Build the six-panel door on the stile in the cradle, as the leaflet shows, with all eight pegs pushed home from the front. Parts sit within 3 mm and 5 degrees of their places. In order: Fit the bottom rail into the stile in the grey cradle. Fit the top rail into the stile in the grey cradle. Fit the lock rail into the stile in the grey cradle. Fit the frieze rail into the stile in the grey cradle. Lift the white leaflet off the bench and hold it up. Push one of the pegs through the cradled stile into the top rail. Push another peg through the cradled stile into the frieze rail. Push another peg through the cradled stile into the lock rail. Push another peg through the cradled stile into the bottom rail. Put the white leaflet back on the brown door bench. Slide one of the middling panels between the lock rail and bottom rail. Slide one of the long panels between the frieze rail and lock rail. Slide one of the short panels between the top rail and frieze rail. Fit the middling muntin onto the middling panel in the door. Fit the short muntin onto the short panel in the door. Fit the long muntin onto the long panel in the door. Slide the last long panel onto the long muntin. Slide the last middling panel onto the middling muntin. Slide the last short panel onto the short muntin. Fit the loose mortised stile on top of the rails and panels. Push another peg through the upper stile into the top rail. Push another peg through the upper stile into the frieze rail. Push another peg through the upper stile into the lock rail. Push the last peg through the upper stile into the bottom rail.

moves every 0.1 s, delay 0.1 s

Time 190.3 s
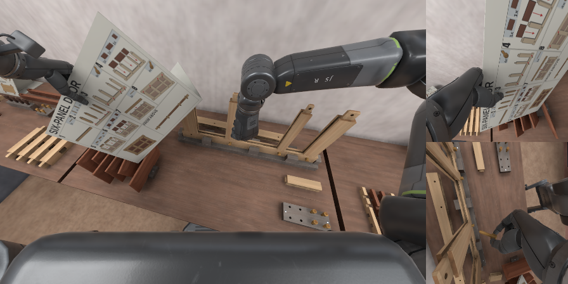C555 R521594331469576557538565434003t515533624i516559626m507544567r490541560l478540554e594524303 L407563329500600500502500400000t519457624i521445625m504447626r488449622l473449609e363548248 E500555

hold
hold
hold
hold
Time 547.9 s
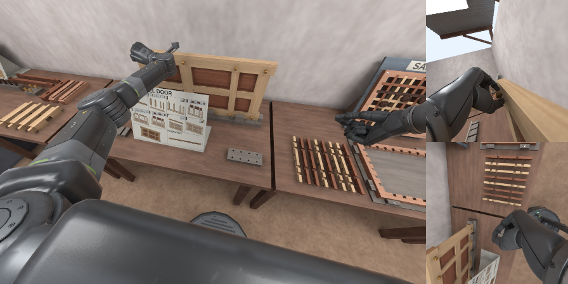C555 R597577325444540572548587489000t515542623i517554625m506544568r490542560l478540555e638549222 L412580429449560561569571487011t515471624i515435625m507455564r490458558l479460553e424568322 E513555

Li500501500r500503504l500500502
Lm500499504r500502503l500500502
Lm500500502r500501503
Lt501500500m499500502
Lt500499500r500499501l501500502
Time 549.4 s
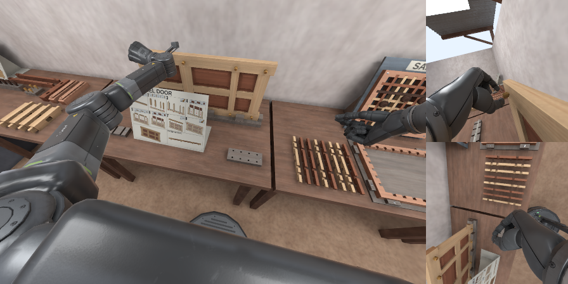C555 R597577325444540572548587489000t515542623i517554625m506544568r490542560l478540555e638549222 L412578423449560561569571487010t515471624i515435626m506456574r490460566l479461559e418568320 E513555

Le497498500
hold
hold
Lt500496500i501505500
hold
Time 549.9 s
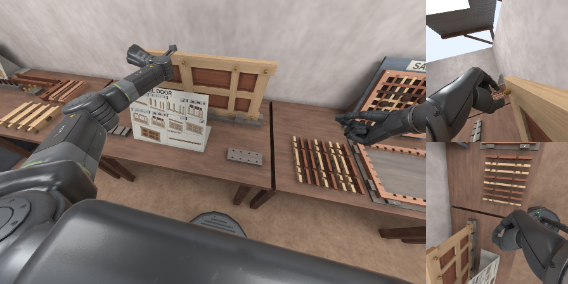C555 R597577325444540572548587489000t515542623i517554625m506544568r490542560l478540555e638549222 L410580423449560561569571487010t515471624i515435626m506456574r490460566l479461559e416568319 E513555

Lt500496500i501506500
Lt500496500i500505500
Lt500496500i500505500
Lt499496500i500506500
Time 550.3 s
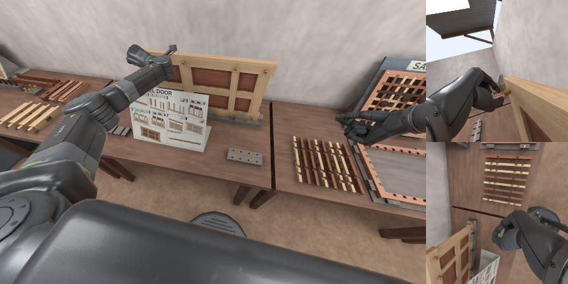C555 R597577325444540572548587489000t515542623i517554625m506544568r490542560l478540555e638549222 L410580423449560561569571487002t515466624i516441626m506456574r490460566l479461559e416568319 E513555

Lt500496500i501506500
Lt500496500
L500501501t500496500
L500500504t500495500
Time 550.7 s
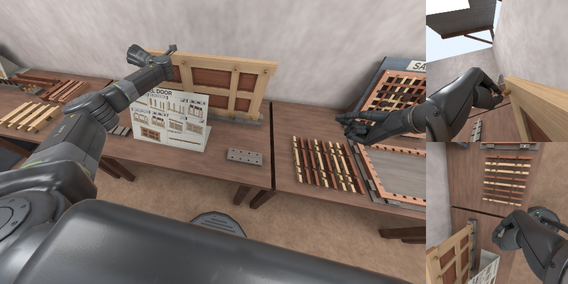C555 R597577325444540572548587489000t515542623i517554625m506544568r490542560l478540555e638549222 L410580423449560561569571487000t515462624i517448626m506456574r490460566l479461559e416568319 E513555

L501500506t500496498i500506498
Rt501504499 L501500505t501491497i502511496m500500497r500500498l500500498
L501501503t501496498i501506498r500500497
L500500501m500500497r500500497l501500497
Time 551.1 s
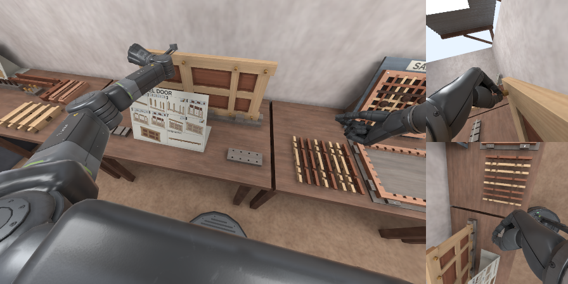C555 R597577325444540572548587489000t515542623i517554625m506544568r490542560l478540555e638549222 L410580425449560561569571487000t515460624i517448626m506456574r490460566l479461559e418568320 E513555

Lm500500497r500500497
Lt500496499m500500497l500499498
Rt500503499 Lr500499498
hold
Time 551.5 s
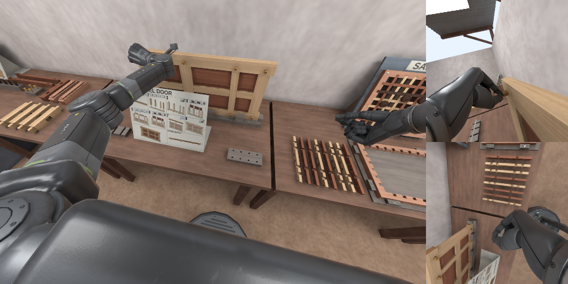C555 R597577325444540572548587489000t515543623i517554625m506544568r490542560l478540555e638549222 L411580425449560561569571487000t515460624i517449625m506456570r490460562l479461556e419568321 E513555

Li501504499
hold
hold
Lt501497498
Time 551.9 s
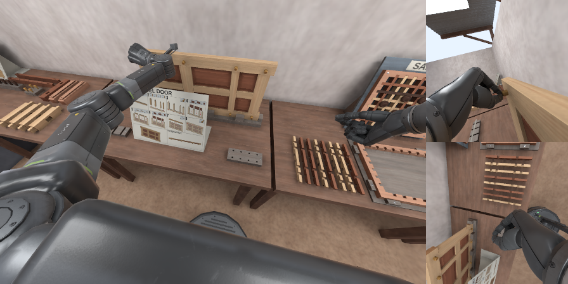C555 R597577325444540572548587489000t515543623i517554625m506544568r490542560l478540555e638549222 L411580425449560561569571487000t515460624i517449626m506456568r490459561l478460555e419568321 E513555

hold
L500500498
L504494489t500496499
L508488480499500499500t500496499i500503499
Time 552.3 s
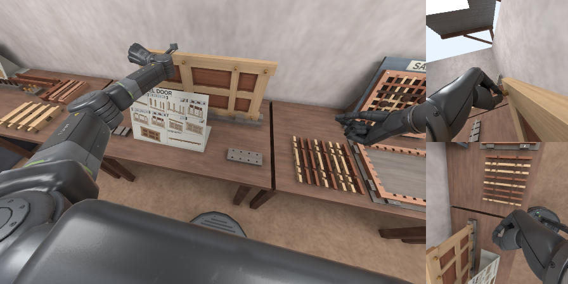C555 R597577325444540572548587489000t515543623i517554625m506544568r490542560l478540555e638549222 L411580425449560561569571487000t515461624i517450625m506456568r490459561l478460555e419568320 E513555

L504485474497502498500t500503500i499495501m500500501r500500501l501500501
L495488474494504497500t500516501i498480502m500500504r500500502l501501502
L476496480490507496500t500524500i498472501m500500506l500502503
L461504489487509494500t500521500i499475500r499500502l500501503
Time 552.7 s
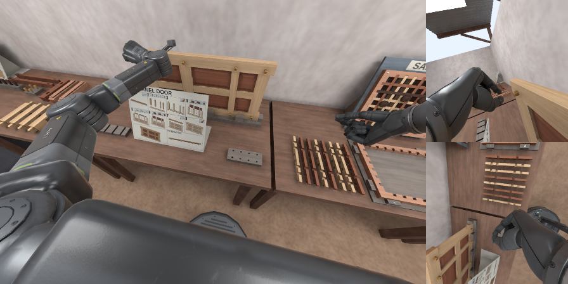C555 R597577325444540572548587489000t515543623i517554625m506544568r490542560l478540555e638549222 L411575415454565560570568480007t515470625i516440628m506456571r490459562l479460557e409567316 E513555

L453508493485510493500i500486497r499500502e460488475
L456506493484511493500r500500502e465484477
L462502491485510493500t500501500r500500502l500500501
L468498490485510493500
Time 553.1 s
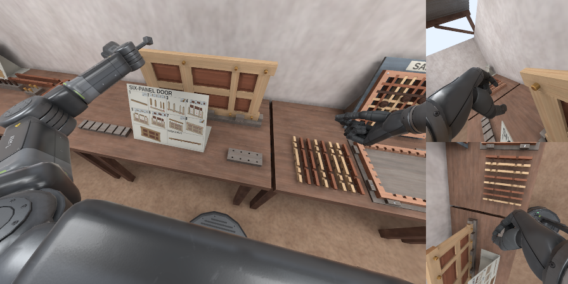C555 R597577325444540572548587489000t515543623i517554625m506544568r490542560l478540555e638549222 L396578412466579551572557460033t515486624i515421626m506456574r490459564l479461559e394563307 E513555

L475494489484509493500t500499500i499500500r500501501
Rt500502499 L482490487483508494500
L490487484484508494500
L497482481484508493500
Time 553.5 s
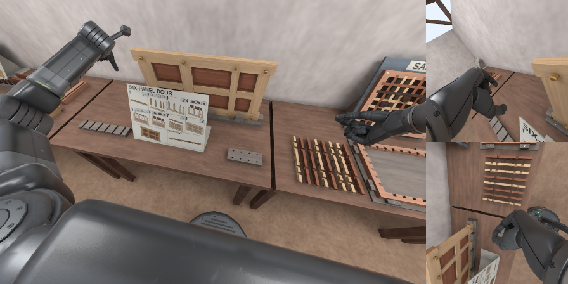C555 R597577325444540572548587489000t515542623i517554625m506544568r490542560l478540555e638549222 L386575406482593533569536438033t515486624i515420625m506456574r490460566l478461560e387558301 E513555

L503477478483507493500
L509473475483507493500
L511469471483506493500
Rt500499501i499499501m500500506r500499506l501499505 L509469470484505493500
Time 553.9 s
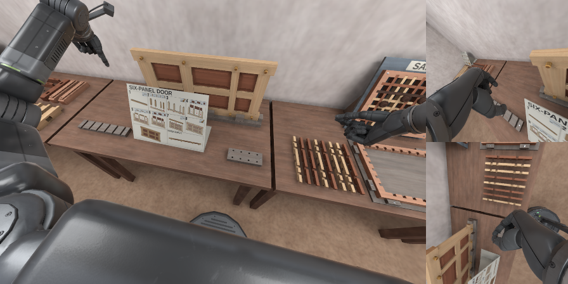C555 R597577325444540572548587489000t514542623i517554625m506544568r490542560l478540555e638549222 L388566396494599512565513425032t515486624i515420625m506456574r490460566l478461560e386552301 E513555

Rt501498500i499500500m500500505r500499505l501499504 L505479479490504495500
Rt501500499i500498499m500500502r500500501l500500501
Rt501508497i502490496m500500498r500500497l500501498 L500500498499500500500
Ri502493497m500500497r500500497l501500497
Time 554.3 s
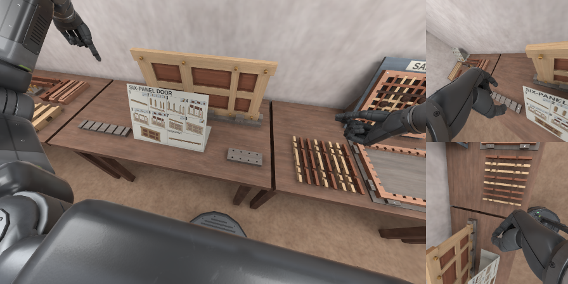C555 R597577325444540572548587489000t515540623i517551625m506544572r490541564l478539558e638549222 L390559389500600500562500421032t515486624i515420625m506456574r490460566l478461560e387548302 E513555

Rt500505499i500499499m500500497r500500497l501501498
Rm500500497l500501498
Rr500501499
Rt500505499i500501500m500501500l500500501
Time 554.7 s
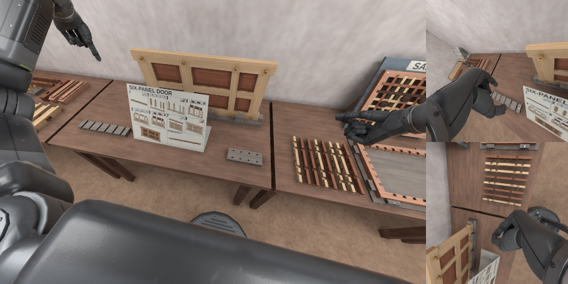C555 R597577325444540572548587489000t514539624i517550625m506544568r490541560l478540555e638549222 L390559389500600500562500421032t515486624i515420625m506456574r490460566l478461560e387548302 E513555

Rt501504499m500500501r500500501
Rm500500502
Rr500499502
Rm500500502l500499501
Rt500503499i500501500
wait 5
Rt500503498
hold
Rt500504499
Rt501505499i501500500m500500499r500501499l501501499 L506502500500500498500t500496500i500504500
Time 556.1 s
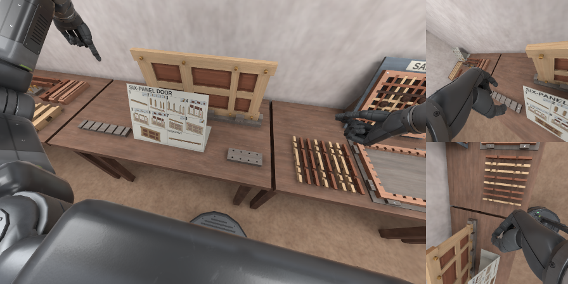C555 R597577325444540572548587489000t514539623i517550625m506544571r490540563l478539557e638549222 L390559389500600500562500422032t515486624i515420625m506456574r490460566l478461560e387548302 E513555

Rm500500498 L526505501501500495500t500495500i500505500
Rt500504498m500500498r500501498 L545509501502499491500i500505500e505504505
Rl500500499 L555512501503499487500t500496500i500506500
Rm500500499 L555512500502498483500t500496500i500506500
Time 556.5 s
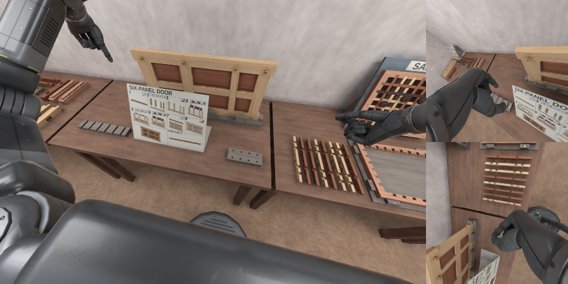C555 R597577325444540572549587489000t515540624i518550625m506544569r490541562l479540556e638549222 L400560389507600502562497422026t515482624i515424626m506456574r490460566l478461560e388549303 E513555

Ri500501500 L554512500502496481500i500506500
L555512500501495480500t500496500i500506500
L555513500500494481500t500496500i500506500
L554513499499493482500t500496500i500506500
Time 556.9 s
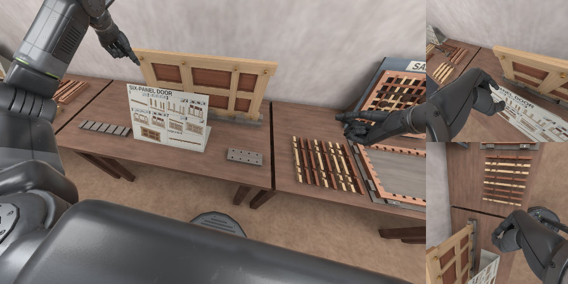C555 R597577325444540572548587489000t514539623i518550625m506544568r490541561l479540555e638549222 L426566390534594506564482425017t515477624i515432626m506456574r490460566l478461560e391553306 E513555

L555512499499491482500t500496500i501506500e514511510
L555512498498489483500t500496500i501506500e516510511
L555512497497488484500t500496500i501506500
L555512497497488485500t500496500i500506500
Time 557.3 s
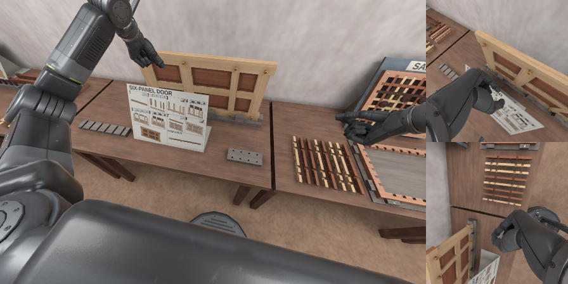C555 R597577325444540572549587489000t514539623i518550625m506544568r490541561l479540555e638549222 L450570390555583511567465435009t515472624i516440626m506456574r490460566l478461560e397558311 E513555

L556511497497487486500t500496500i501506500
L557510496497486487500t500496500i501506500
L556511496497486488500t500495500i501505499
Rt500503499 L557510496498485489500t500495500e533510513
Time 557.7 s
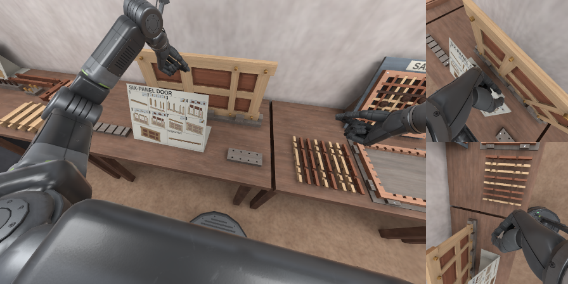C555 R597577325444540572548587489000t514539623i518550625m506544568r490541561l479540555e638549222 L470573389566573518569451447002t515468624i517446626m506456574r490460566l478461560e408563317 E513555

L556510496498484489500t500495500e536508513
L557509496498484490500t500495500e540508512
L556510497497484491500t500495500e545507511
L556509499498484492500t500495500e548505509
